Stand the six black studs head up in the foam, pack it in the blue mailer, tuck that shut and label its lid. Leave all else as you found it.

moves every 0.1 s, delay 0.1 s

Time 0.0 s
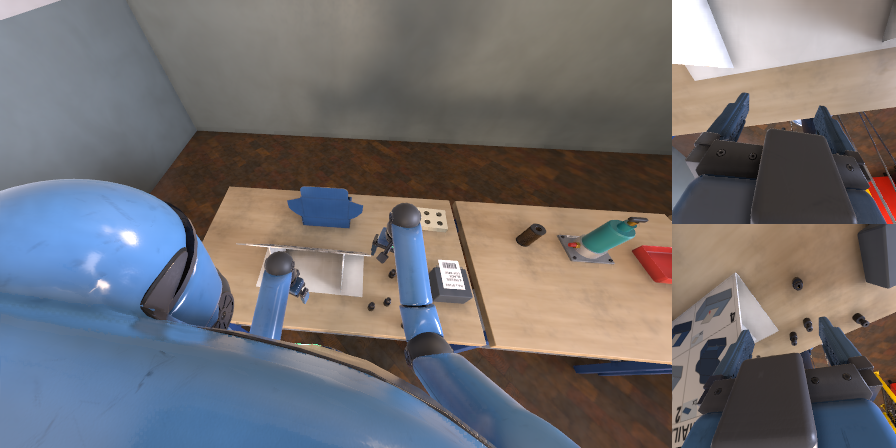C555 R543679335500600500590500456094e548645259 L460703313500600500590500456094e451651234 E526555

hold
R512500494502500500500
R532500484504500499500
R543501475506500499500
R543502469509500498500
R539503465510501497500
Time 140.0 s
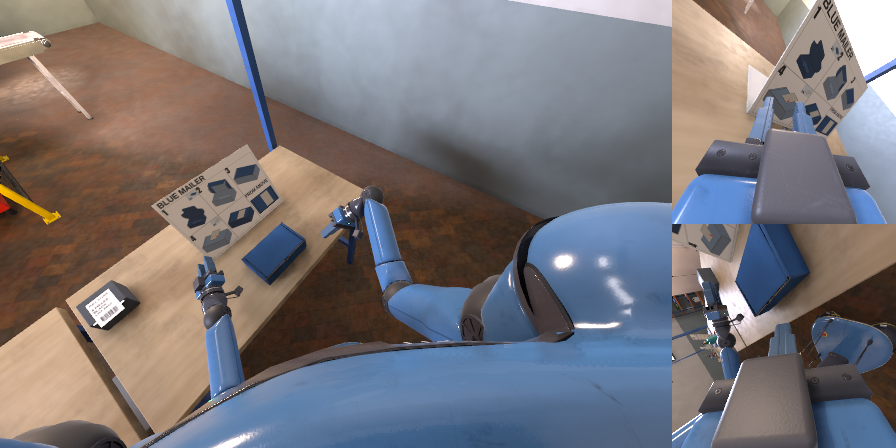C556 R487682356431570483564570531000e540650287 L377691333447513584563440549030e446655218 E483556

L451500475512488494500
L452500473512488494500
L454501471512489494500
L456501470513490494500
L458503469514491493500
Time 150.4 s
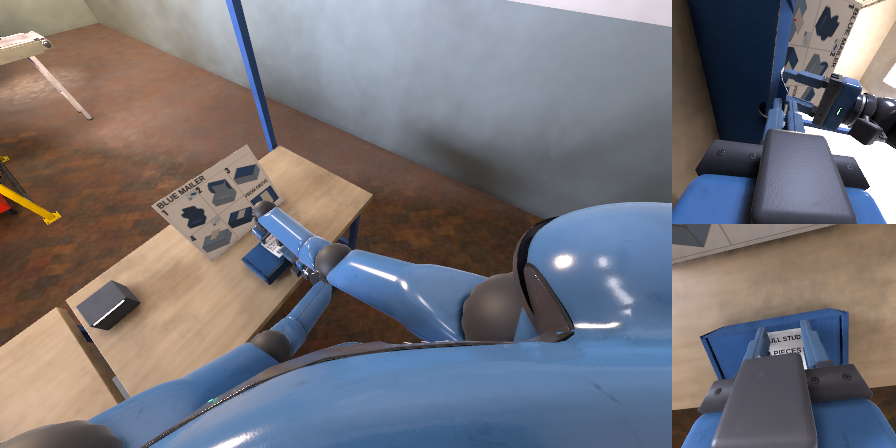C556 R429703366477596518561500579046e498627302 L447700350422510562493401507008e461647258 E483556

R503497498 L514499489
R506493496 L514498485
R512494491 L498497475
R517500486 L480497465
R512505489 L470496461
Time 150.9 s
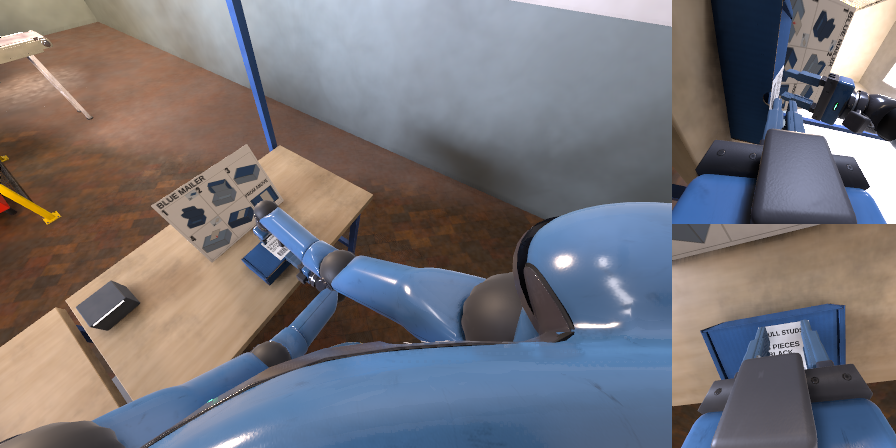C556 R432701364477596518561500579046e502632298 L451699341422510562492401507008e459650249 E483556

R504507496 L467494462501499500540
R500506500 L466491463501499500540
R500502500 L467489465500500501540
R502497499 L467487466500500501540
R506493496 L469487468500500500540
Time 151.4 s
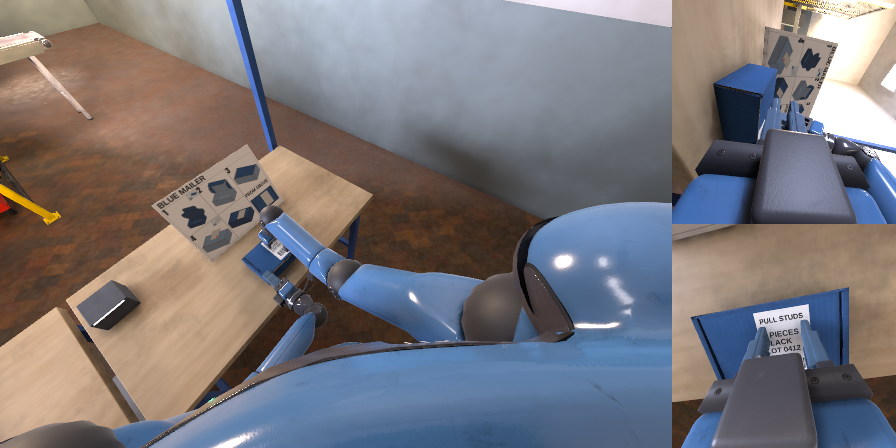C556 R435703362477596518561500579046e505635296 L434695321422511562492401507019e442655224 E483556

R512494490 L482491480500500500540
R517500486 L494496493501499501540
R513506491 L500499500501500501540
R505509498 L501500501500500501537
hold
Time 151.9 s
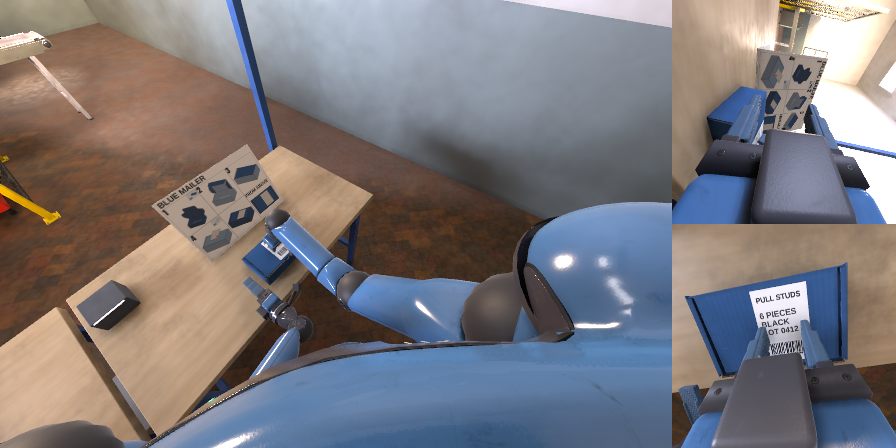C556 R441702357477596518561499579046e511641291 L426691313422510562492401506071e435654213 E483556

R499501500
R502497498
R505492496
R511494491
R516500488
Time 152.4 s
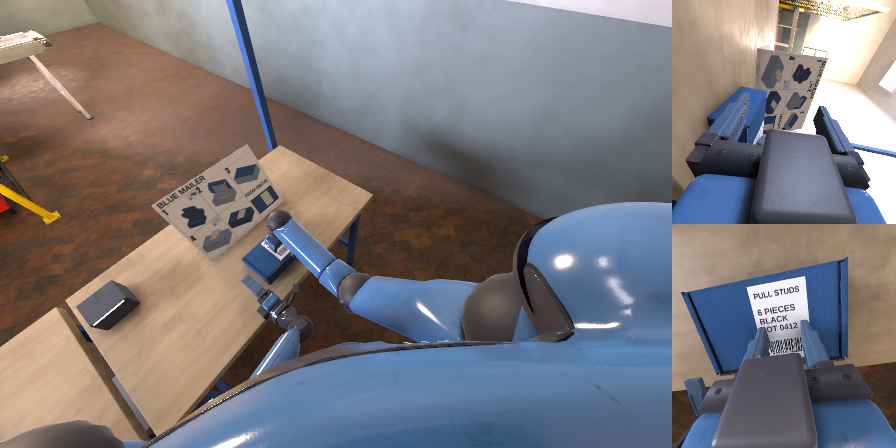C556 R442702356477596518561499579046e512642289 L426692312422510561493400507094e436654213 E483556

R512506491
R504508497
R500506500
R499501501500500500463
R497496502
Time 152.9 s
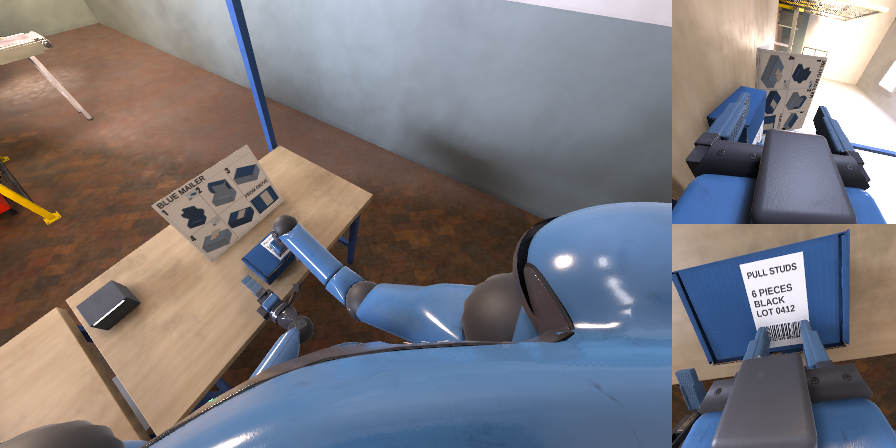C556 R446704353477596518561500579046e516645286 L426691313422510561493400507094e435654213 E483556

R493492505
R486494510
R482498514
R487500510
R495501503
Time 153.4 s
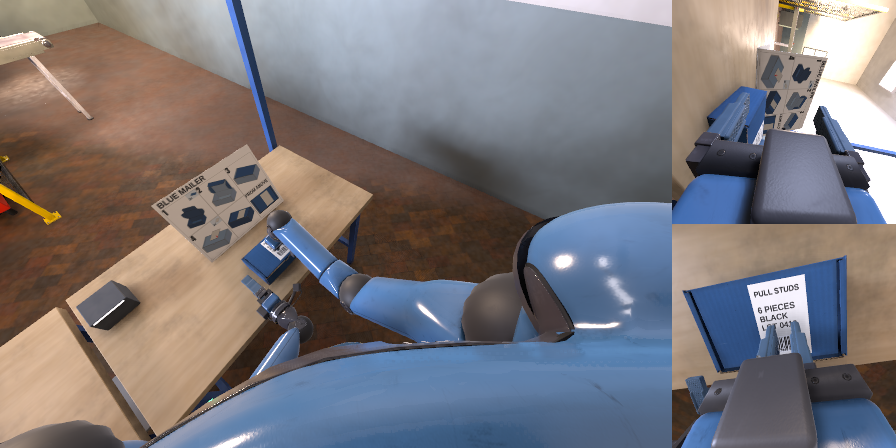C556 R441702357477596518561499579014e511641290 L426691313422510561493400507094e435654213 E483556

R500504500
R501506500
hold
R500501500
R497497502
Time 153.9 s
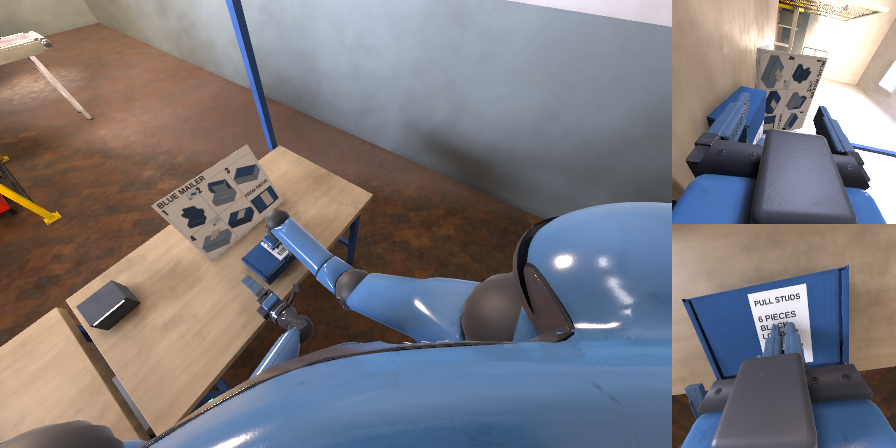C556 R440704358477596518561499579009e510640291 L426691313422510561493400507094e435654213 E483556

R492492506
R483493513
R477498517
R484503512
R495507504
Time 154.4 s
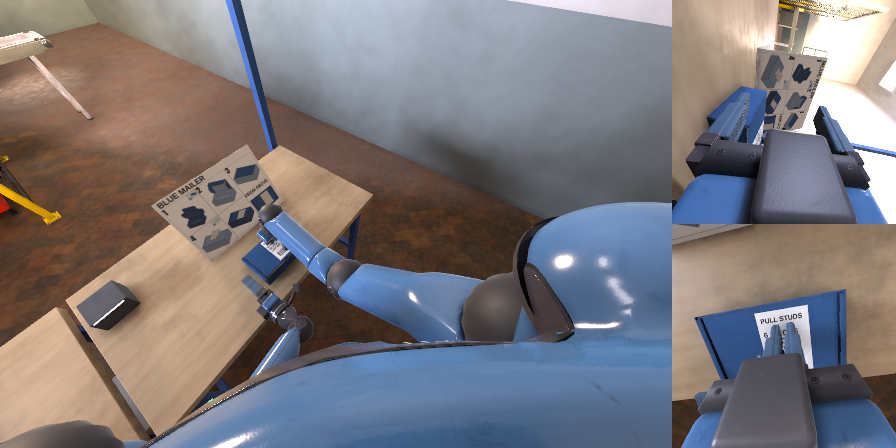C556 R433702363477596518561500579009e503633297 L426691312422510561493400507094e435654213 E483556

hold
hold
R501502500
hold
hold
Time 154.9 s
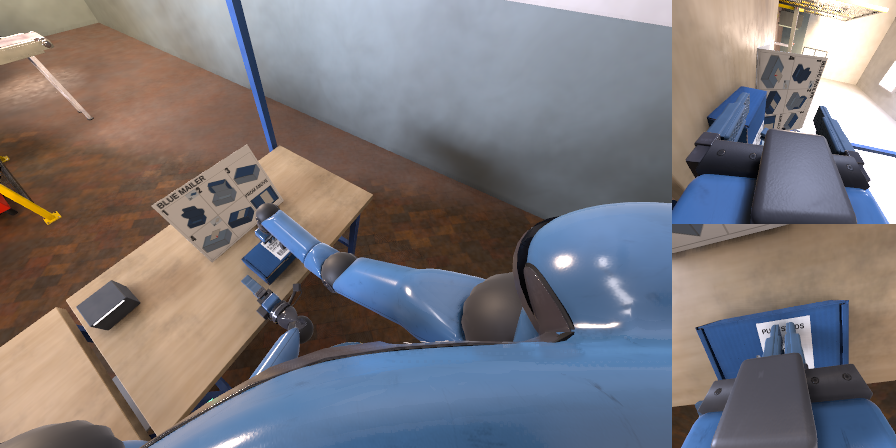C556 R432703364477596518561500579009e501631299 L426691313422510561493400507094e435654213 E483556

R510484498
R521467496
R533466494
R543475491500500500540
R548482490500500500540
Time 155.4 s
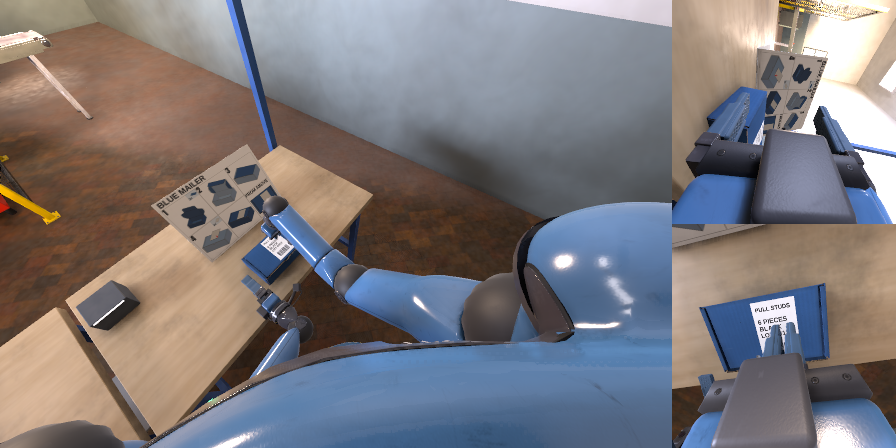C556 R443692362477596518561499579009e509638294 L426691312422510561493400507094e435654212 E483556

R549485491500500500540
R548487491500500499540
R548488490499500499540
R549487490499500500540
R546487491500501500540
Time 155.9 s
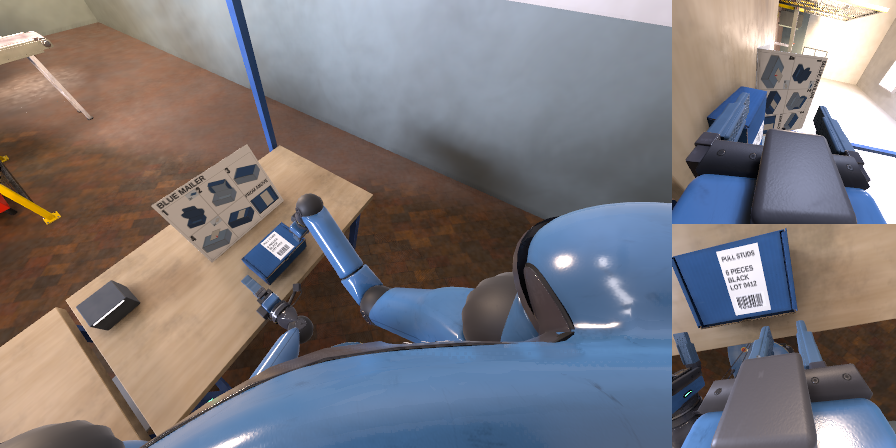C556 R469684356477596518561500579043e525648284 L426691312422510561493400507094e435654212 E483556

R529492494500501499540
R510498498500500499534
R501500500
hold
hold
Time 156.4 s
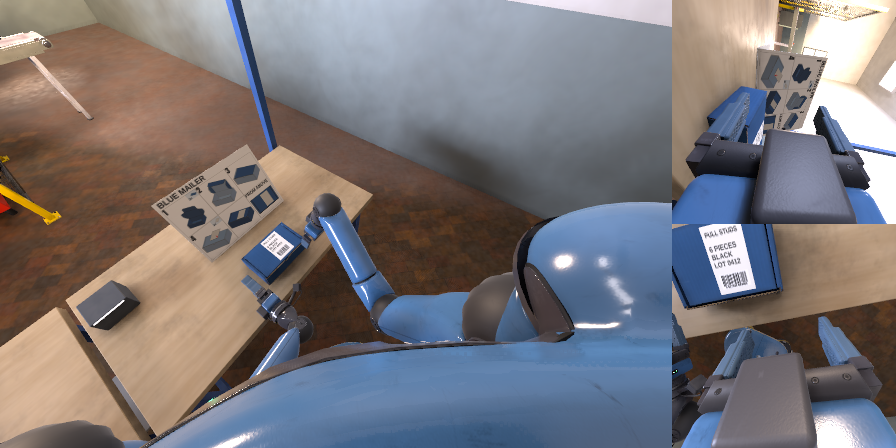C556 R479681354477596519562499579094e531651279 L426691312422510561493400507094e435654213 E483556

hold
hold
hold
L488485489
L477469478
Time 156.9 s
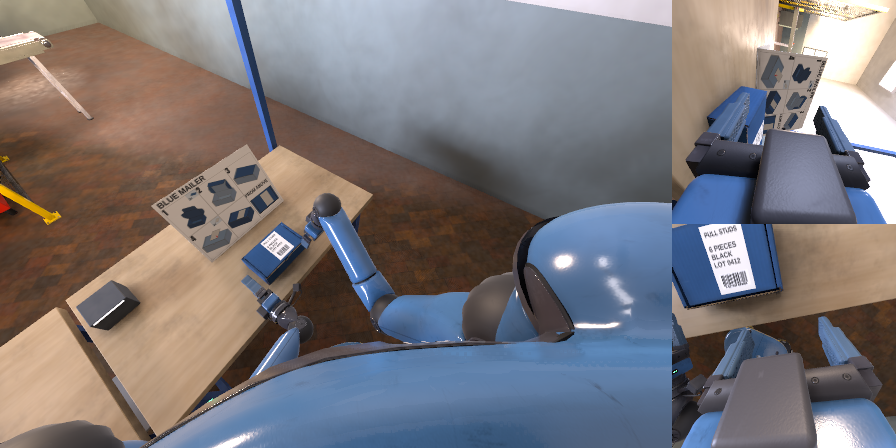C556 R479681354477596519562499579094e531651279 L425691312422510561493400507094e435654213 E483556

L473463474
R500499499 L474465475
L484478484
hold
L500499500
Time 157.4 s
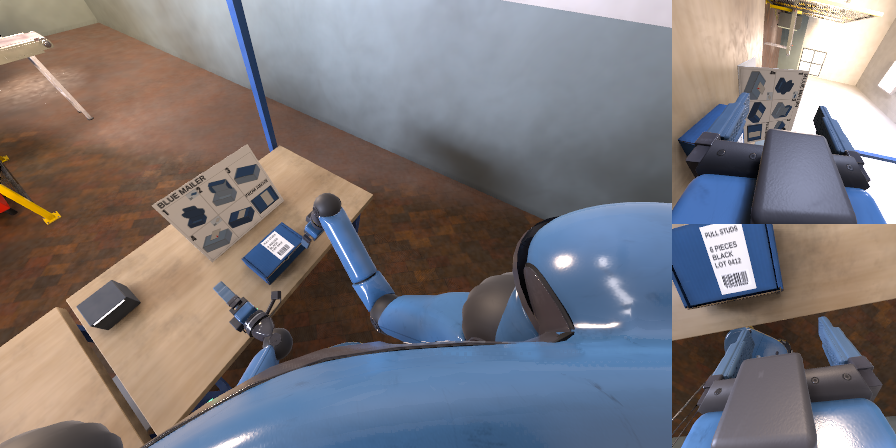C556 R479681355477596519562499579094e532651280 L414675302422510562492401507094e429649195 E483556

L500500501
hold
hold
hold
hold
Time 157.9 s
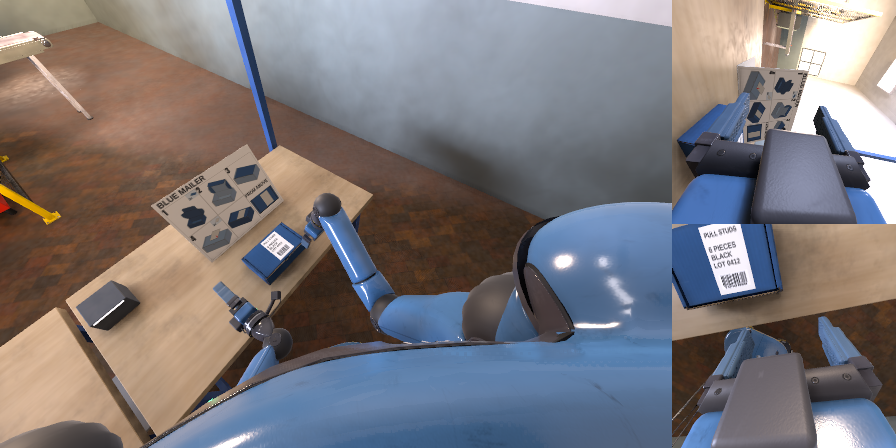C556 R479681354477596519562499579094e532651279 L414675301422510561493400507094e429649194 E483556

hold
hold
hold
hold
hold
hold
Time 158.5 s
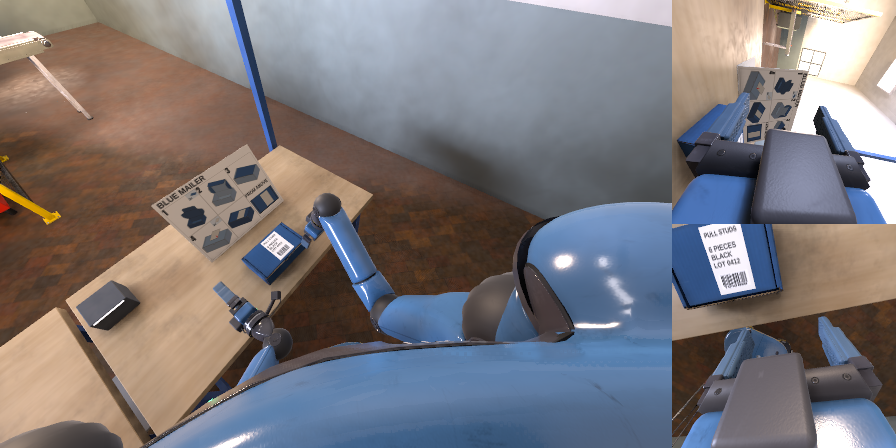C556 R479681354477596519562499579094e531651279 L414675301422510561493400507094e429649194 E483556

hold
hold
hold
hold
hold
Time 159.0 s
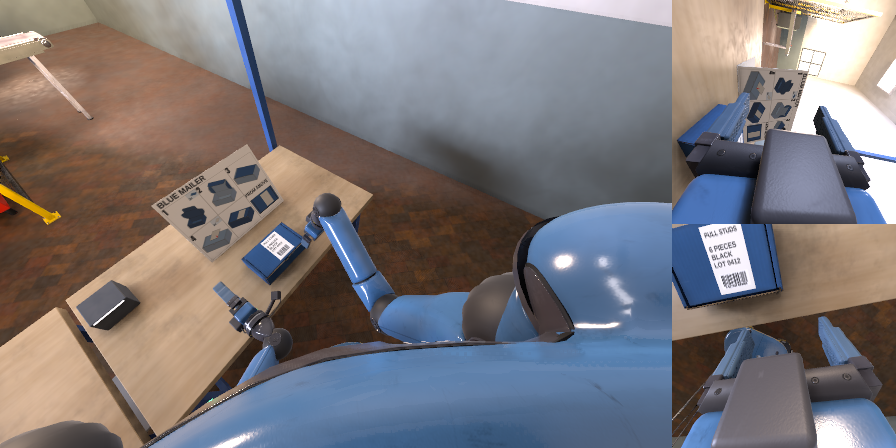C556 R479681354477596519562499579094e531651279 L414675301422510561493400507094e429649194 E483556

done
